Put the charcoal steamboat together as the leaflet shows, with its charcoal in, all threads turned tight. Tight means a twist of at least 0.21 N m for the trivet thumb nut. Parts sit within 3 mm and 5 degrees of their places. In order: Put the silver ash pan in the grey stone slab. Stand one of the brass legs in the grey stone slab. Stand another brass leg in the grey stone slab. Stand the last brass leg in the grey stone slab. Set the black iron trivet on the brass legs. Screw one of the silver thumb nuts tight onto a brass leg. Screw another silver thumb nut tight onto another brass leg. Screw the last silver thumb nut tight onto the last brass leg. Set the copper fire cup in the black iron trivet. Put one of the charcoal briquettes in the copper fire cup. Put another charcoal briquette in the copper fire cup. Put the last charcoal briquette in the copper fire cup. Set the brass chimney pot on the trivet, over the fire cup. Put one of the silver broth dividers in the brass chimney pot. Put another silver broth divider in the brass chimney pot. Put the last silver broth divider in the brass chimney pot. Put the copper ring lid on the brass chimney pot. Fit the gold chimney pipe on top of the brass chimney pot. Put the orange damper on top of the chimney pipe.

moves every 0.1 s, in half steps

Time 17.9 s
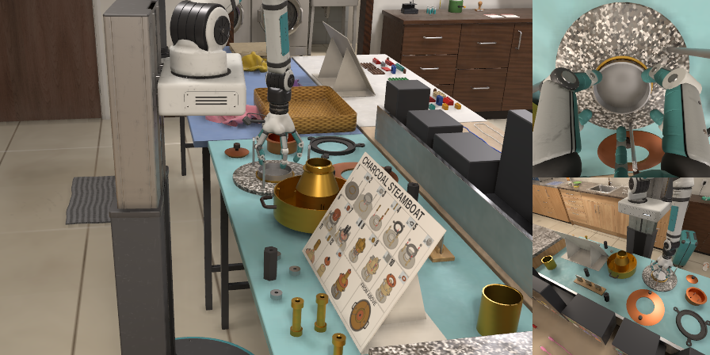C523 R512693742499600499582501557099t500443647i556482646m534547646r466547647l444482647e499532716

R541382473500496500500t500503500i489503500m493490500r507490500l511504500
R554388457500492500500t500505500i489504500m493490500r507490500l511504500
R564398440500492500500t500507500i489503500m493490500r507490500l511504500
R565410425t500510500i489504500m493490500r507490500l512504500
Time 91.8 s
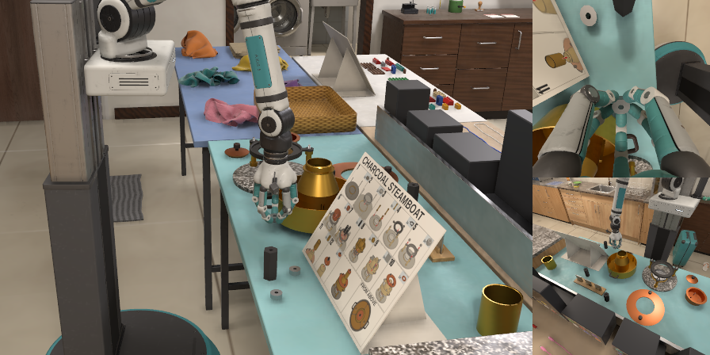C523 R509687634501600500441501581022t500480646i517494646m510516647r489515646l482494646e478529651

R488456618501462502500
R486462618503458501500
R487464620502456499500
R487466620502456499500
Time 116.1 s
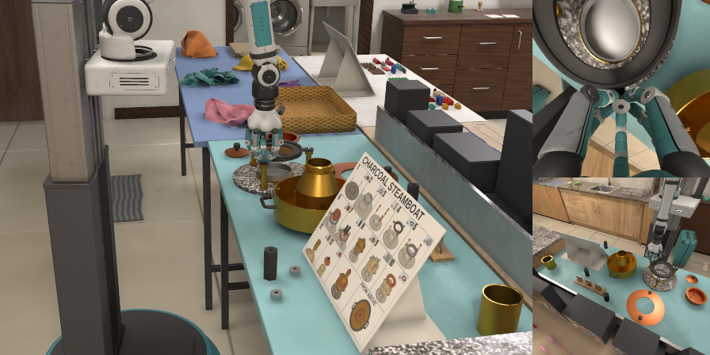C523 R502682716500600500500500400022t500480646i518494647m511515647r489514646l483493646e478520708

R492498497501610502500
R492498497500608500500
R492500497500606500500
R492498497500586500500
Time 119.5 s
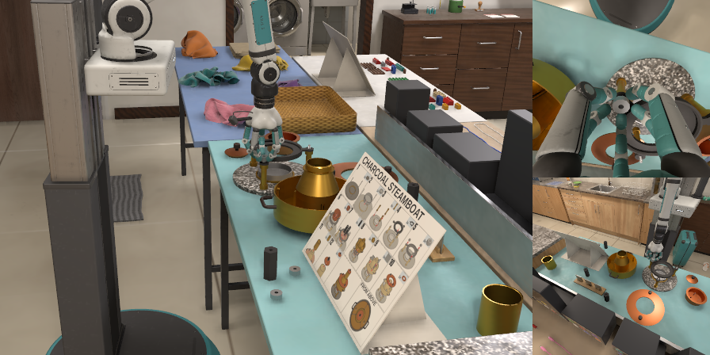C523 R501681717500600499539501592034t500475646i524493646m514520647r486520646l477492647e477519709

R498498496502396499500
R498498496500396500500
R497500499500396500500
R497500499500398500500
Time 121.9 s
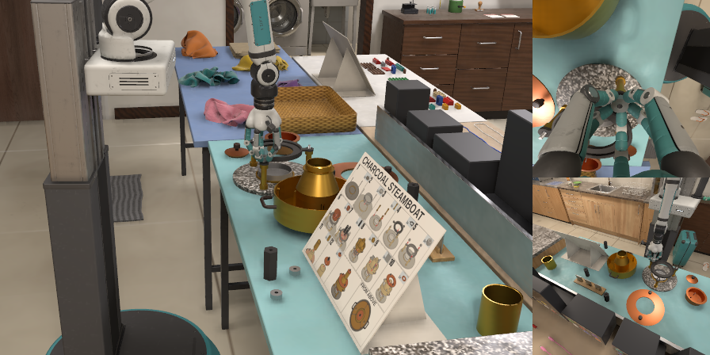C523 R501681717500600500432500573022t500479647i517495647m511514647r489515647l479495647e477520708

R498498496498604501500t500511495i488504494m491489493r508488493l517503492
R497498497499604498500i488503494
R497498497499604498500r507488493l515501493
R496498495500602500500
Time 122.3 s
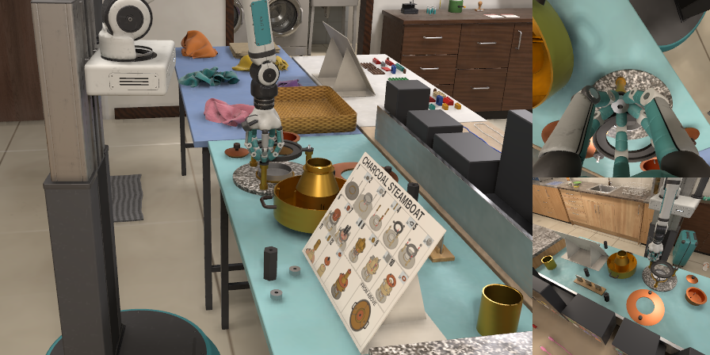C523 R501681717501600499501501600021t500480647i517496646m510514647r489515647l479495647e477520709

R498498494500602500500
R498498494500606500500
R496498495500608500500
R496498495500608500500
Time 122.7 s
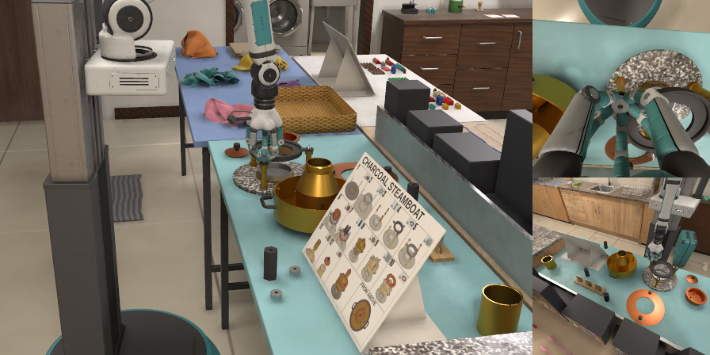C523 R502681717500600499563500577021t500481647i517496646m511514647r490516647l480496647e477520709

R495498493498608501500
R495498493499610503500
R493498494501612502500t500509496i488501494m490489492r507486492l515501493
R493498494500614500500
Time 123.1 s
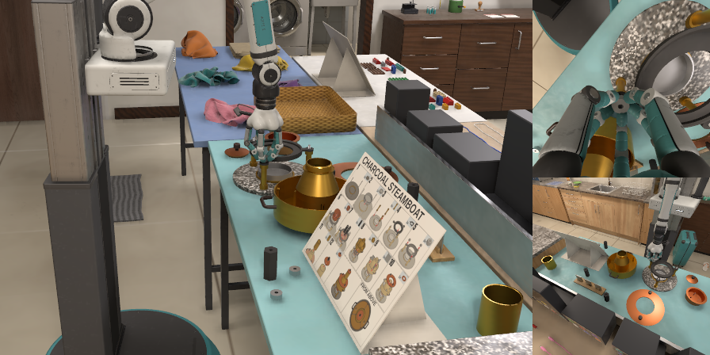C523 R502681717499600500600501497021t500481647i517496647m511514647r490516647l480496647e478520708

R493498494498614501500
R491498495498614501500
R491498495500614500500m489490492
R491498495500614500500
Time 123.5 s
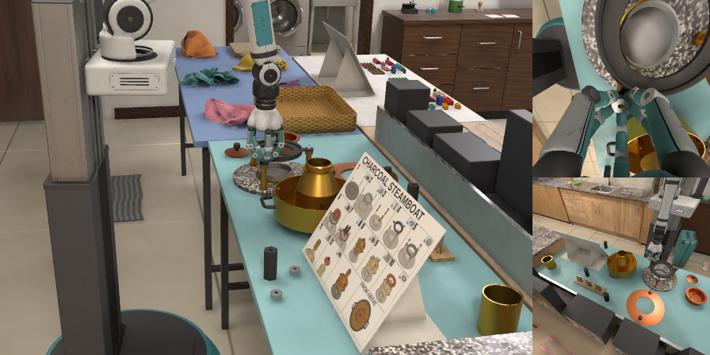C523 R502681717500600500565500424021t500480647i517495647m511514647r490515647l480495647e478520708

R492498497501614502500
R492498497501612502500
R492498497498610501500
R493498499498608501500
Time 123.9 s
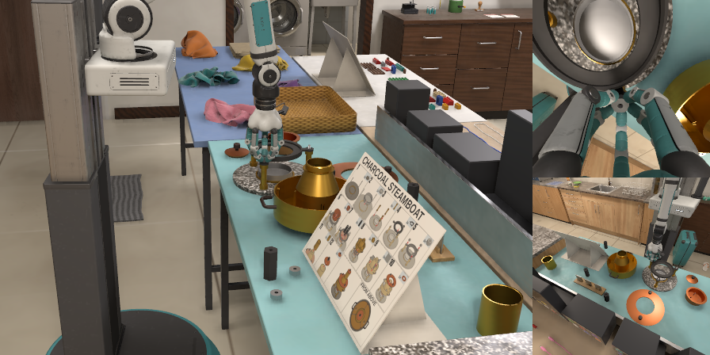C523 R502682716500600500489500401021t500480647i518495647m511514647r490515647l480495647e478520708

R493498499500608500500
R493498499500608500500
R493498499500606500500i488501494
R495498498500584500500
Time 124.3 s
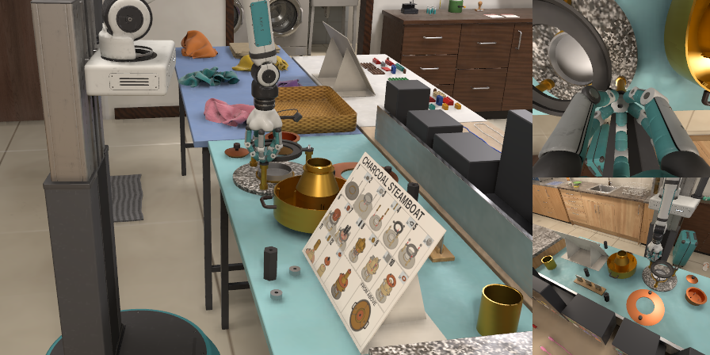C523 R502682716500600501423501436021t500480647i517495647m511514647r490514646l480495647e478520708

R496498500500544500500
Rm489492493r507488493
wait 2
Rt500506497i493500497m494495496r504493496l508501496
R496496500t500501500i499500500m500499500r500499500l501500500
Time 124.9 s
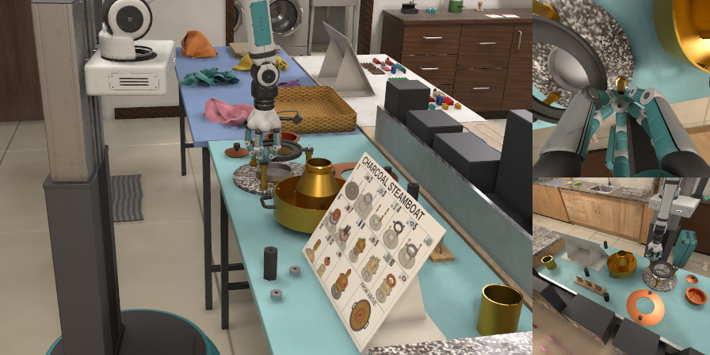C523 R502682716500600500416501445021t500479647i518495647m510514647r490514647l480494647e478520708

Rt500499500i501500500m501500500r500501500l499500500
R497494499501492502500m500501500r499501500
R497496499501458502500t500499499i500500499m500501499l499500499
R497498499500420500500i500500499m500501499r499501499
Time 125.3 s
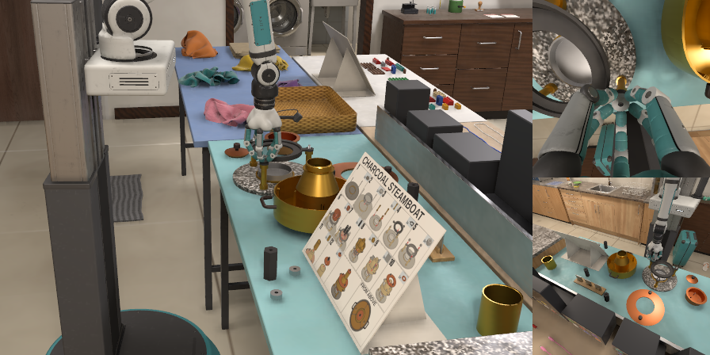C523 R501681716499600500429500430025t500477647i521495647m512515647r489515647l479494647e477520708

R497498499500398500500t500496499i503498499m502504499r497504499l495498500
R499498498500392500500t500496499i504496499m503505500r497505500l496498500
R499498498500392500500l498499500
R499498498501392502500t500500499i502498500l500499500
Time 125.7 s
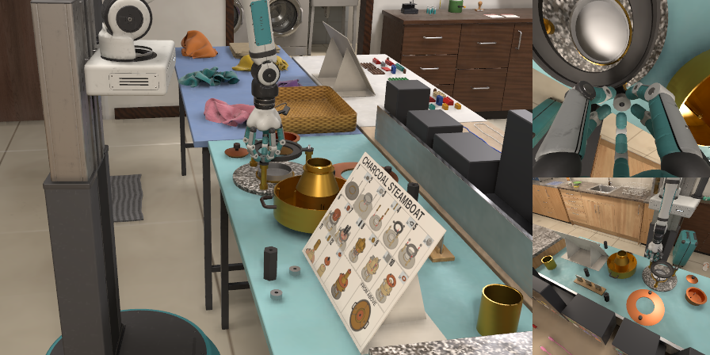C523 R501681716499600500499500400034t500473646i524492646m514520646r486520646l476493647e477520708

R499498498501390502500t500501500i500500501
R499500498502388499500i499501500
R497498499502388499500
R497498499500388500500t500501500
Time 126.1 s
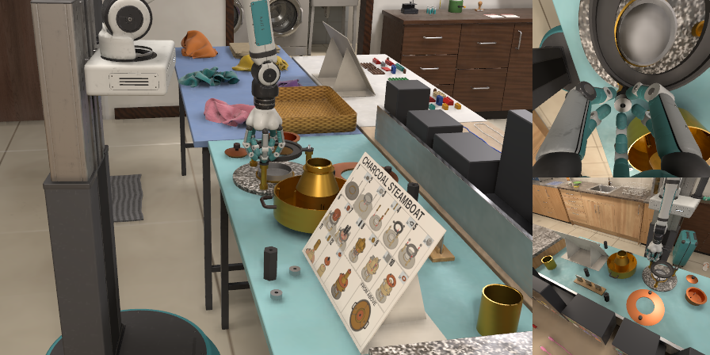C523 R501681716499600500573500431034t500474646i524492647m515520647r486520646l476492647e477520708

R499498498501386502500
R499498498501386502500
R498498496500386500500
R497498497502386499500
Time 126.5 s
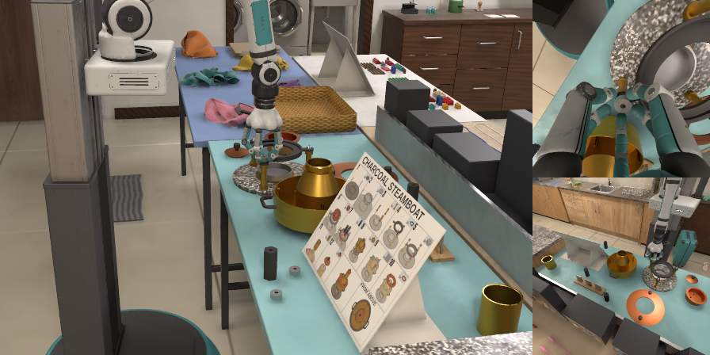C523 R501681716499600499600501508034t500475646i524492647m515520647r486520647l476492647e477520708

R497498499502388499500
R499498498500390500500
R499498498500392500500
R497500499500392500500
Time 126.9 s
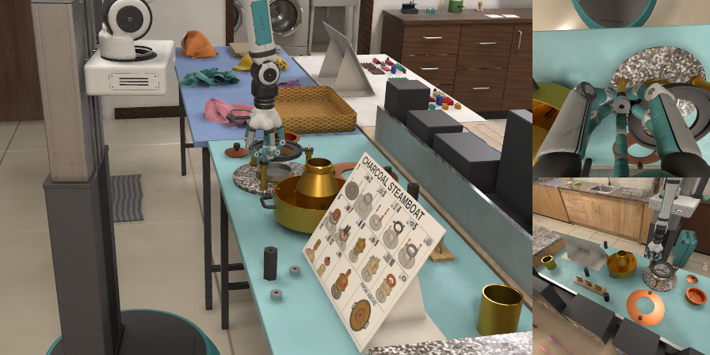C523 R501681716500600499563501577034t500475646i524492647m515520647r486520647l476492647e477520709

R497498499500394500500
R497498497500394500500
R498498496500396500500
R499498498500398500500
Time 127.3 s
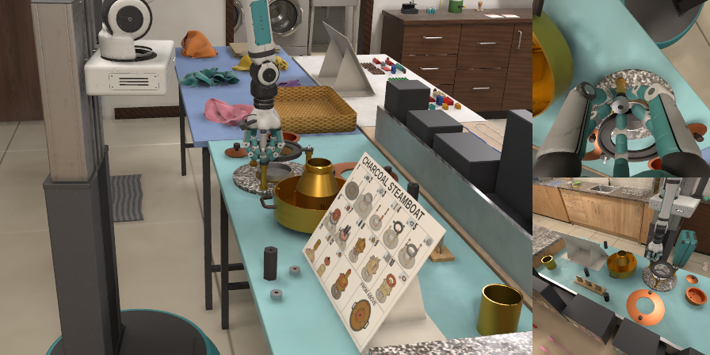C523 R501681716500600499491501600034t500475646i524492647m515520647r486520647l476492647e477520708

R499498498500398500500
R497498499500396500500
R497498499501396502500
R499498498501396502500
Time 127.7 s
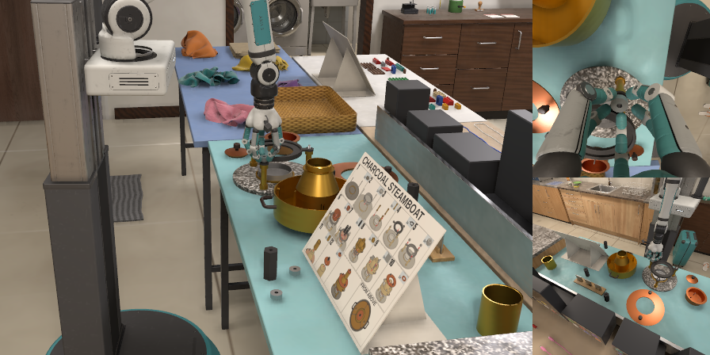C523 R501681717500600500425500566034t500475646i524492647m515520647r486520647l476492647e477520708

R498498496500398500500
R497500497502398499500
R497498499502396499500
R499498498500414500500
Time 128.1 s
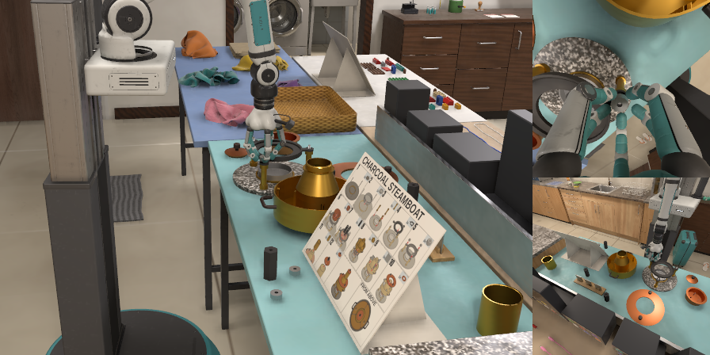C523 R501681716500600500400500498034t500475646i524492647m515520647r486520647l476492647e477520708

R499498498500454500500
hold
hold
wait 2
R499500498t500501500i499500500m499499500r500499500l501501500
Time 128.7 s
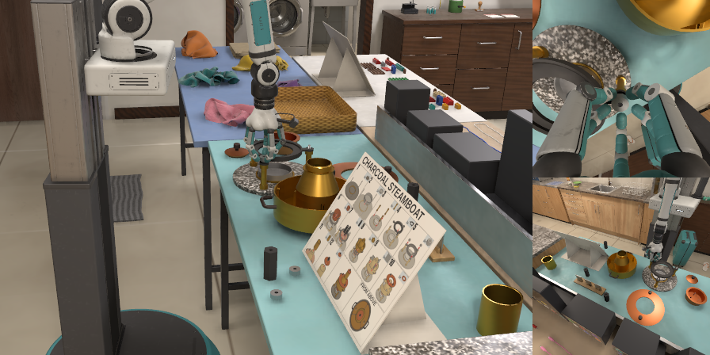C523 R501681716500600500401500486034t500475646i524492647m515520647r486520647l476492647e477520708

R499502498t500504500i495501500m497496500r502496500l505502500
Rr503496500
R497500497500508500500t500504500i495502500m497496500r503496500l505501500
R497498497500542500500t500499500i495502500m497496500r503496500l505502500
